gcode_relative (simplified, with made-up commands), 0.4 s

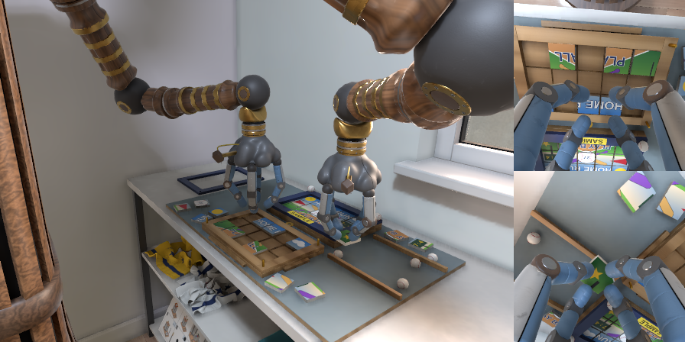R 541 -223 112, 2 0 -100, 11 99 0, 28, tips 0 -24 177, 24 0 178, -1 24 177, -27 -1 178. L 463 19 116, 2 -1 -100, -75 66 -2, 43, tips 0 32 179, 32 0 179, 0 -31 179, -32 0 179. Base. Camera -49 -713 488, 55 78 -31, 82 -58 0

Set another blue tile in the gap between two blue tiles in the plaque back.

T1 G91 G1 X-76.0 Y72.9 Z-5.7 A-0.3 B0.7 C3.4 S13.5
T1 M100 (thumb) 0.0 3.0 -2.0
T1 M100 (index) -4.0 0.0 -3.0
T1 M100 (middle) 0.0 -4.0 -3.0
T1 M100 (ring) 5.0 0.0 -3.0
T2 G91 G1 X-32.0 Y81.6 Z-3.0 A-0.3 B-0.1 C29.6 S43.2
